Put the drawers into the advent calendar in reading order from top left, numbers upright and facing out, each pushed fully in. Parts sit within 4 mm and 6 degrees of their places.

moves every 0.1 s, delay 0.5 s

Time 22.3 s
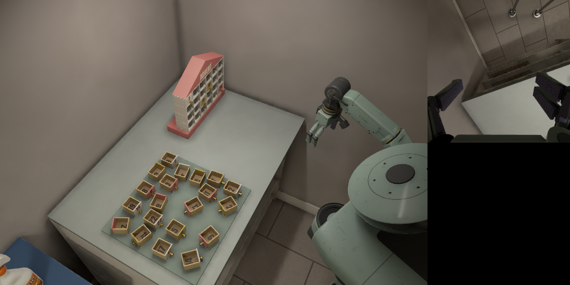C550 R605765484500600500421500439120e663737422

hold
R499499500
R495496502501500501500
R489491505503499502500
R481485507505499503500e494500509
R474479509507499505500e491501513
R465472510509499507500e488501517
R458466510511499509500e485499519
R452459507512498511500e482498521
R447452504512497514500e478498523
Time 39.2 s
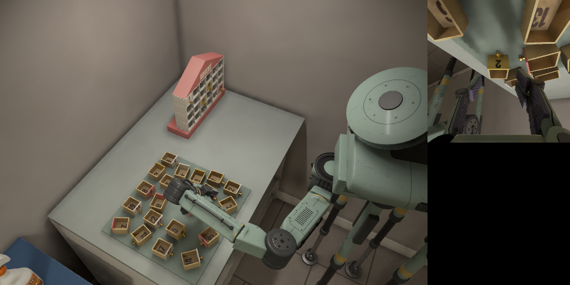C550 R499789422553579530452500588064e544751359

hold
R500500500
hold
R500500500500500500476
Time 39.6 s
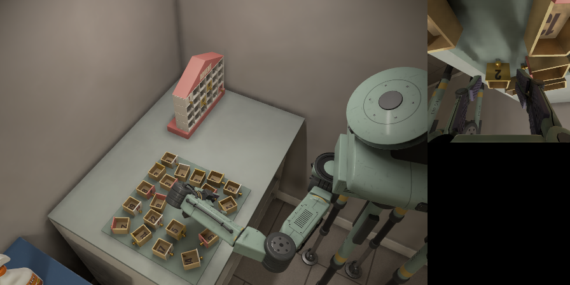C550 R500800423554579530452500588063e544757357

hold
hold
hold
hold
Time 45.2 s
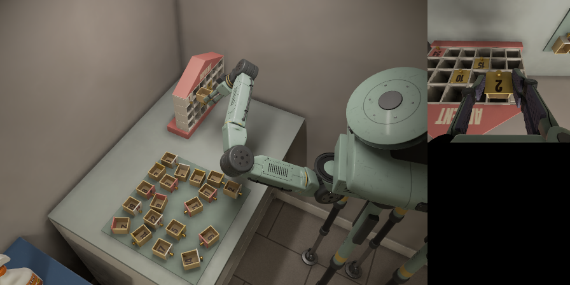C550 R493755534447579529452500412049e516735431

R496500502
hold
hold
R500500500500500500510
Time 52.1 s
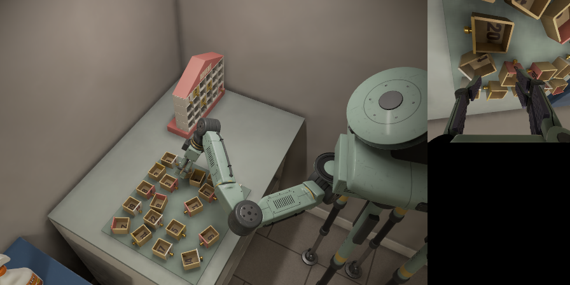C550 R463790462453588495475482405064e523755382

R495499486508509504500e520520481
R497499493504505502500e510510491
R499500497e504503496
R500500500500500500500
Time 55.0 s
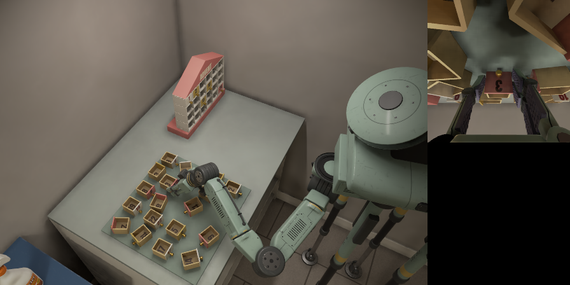C550 R457803450447579531450500414049e540782361

R520473537e482475519
R523482544e481478522
R524484545
R525484545
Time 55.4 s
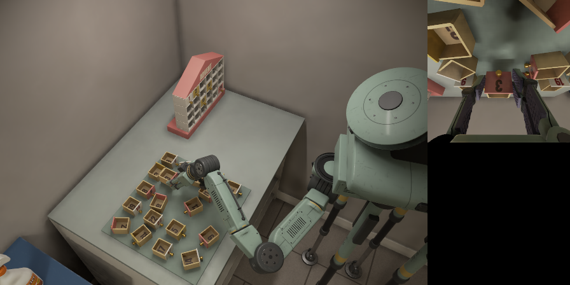C550 R459789453447579531450500414049e537773363

R524484545
R523484544e482478532
R524484545e483476536
R525485545e485476538
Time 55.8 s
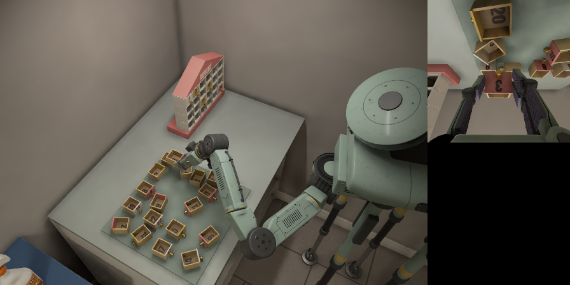C550 R467780468446579530451500413049e531765369

R524486544e487478539
R523485544e489479541
R524483546e491478544
R524484545
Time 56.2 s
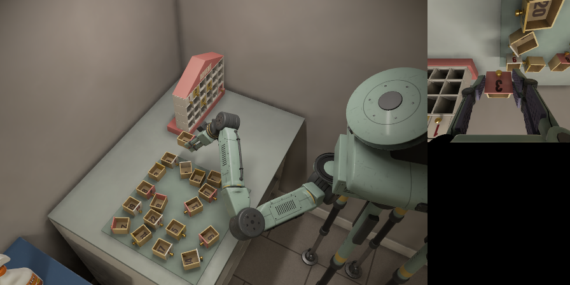C550 R479772490446579530451500413049e521754386

R524484544
R525484545
R524484546501500500500e503479548
R521485546
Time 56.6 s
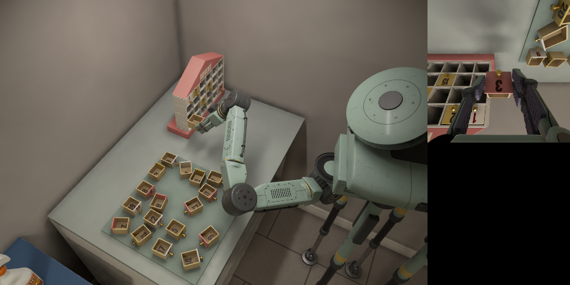C550 R488767506447579530451500413049e517747399

R515487544
R504491538
R496495531500500500500
R495498517
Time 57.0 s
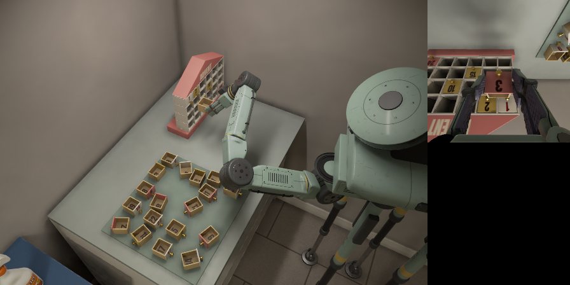C550 R498760525447579530451500413049e515739419

hold
hold
R499500499
hold
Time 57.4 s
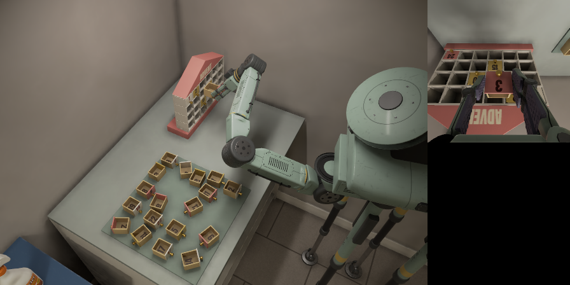C550 R503755544447579530451500413049e518733441

hold
R494500503
R488500507500499500500e502498505
R483501510e501501508
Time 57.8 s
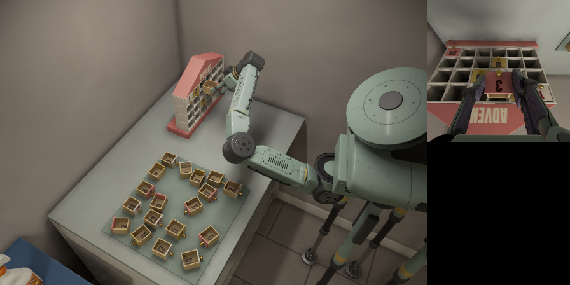C550 R502755545447579530451500413049e518733442

R482500510e498509511
R481501510e496515513
R482502509e498511511
R489501506e500504506
Re500501502
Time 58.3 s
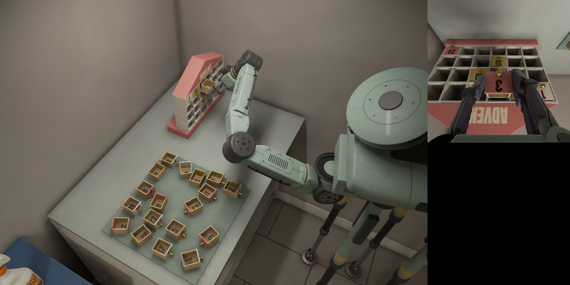C550 R499755547447579530452500412049e518733444

hold
R500500500
R500500500500500500510
R500500500500500500509
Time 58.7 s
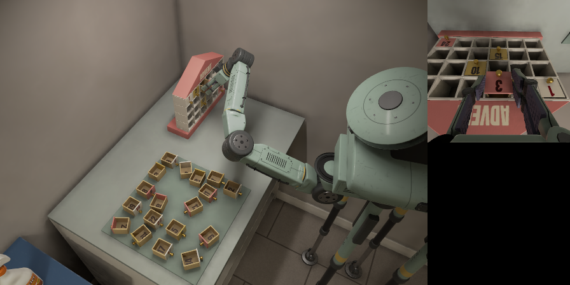C550 R491755551447579529452500412049e518737449

hold
hold
R502500499
R513500493
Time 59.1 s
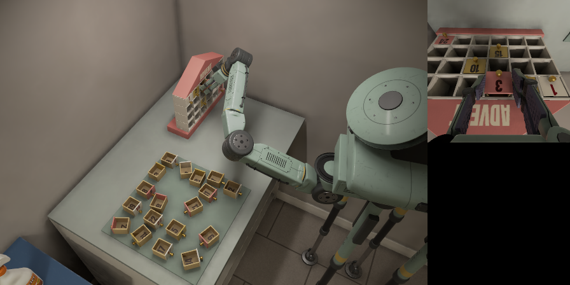C550 R491755552446579530452500412049e518738449

R523500489
R522499497
R512499510
R497500516
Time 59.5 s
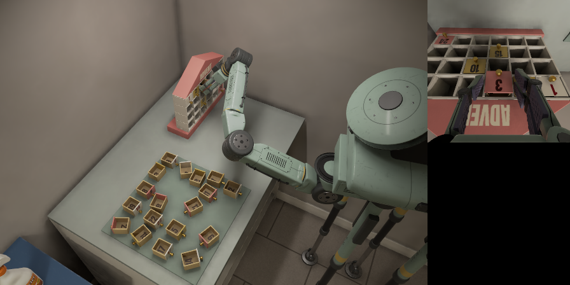C550 R491755552446579530452500412058e518738449

R485500514e503499511
R481500511e503499508
R484500508
R491500505
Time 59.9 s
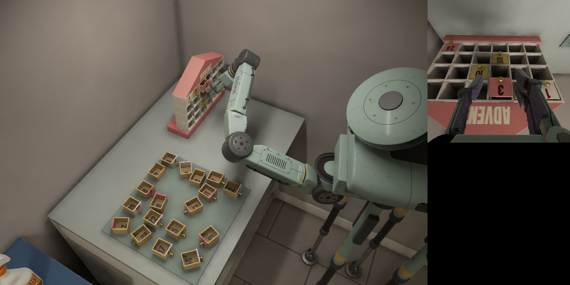C550 R499755551446579530452500412058e518737449

hold
hold
hold
R509501492500501500506
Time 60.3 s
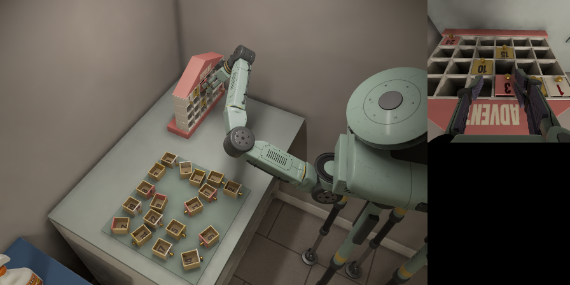C550 R492755556447579529452500412058e519737453

R518503483499502499500
R516508470498506497500
R506514459496511494500e487512457
R494519453495513492500e487517452
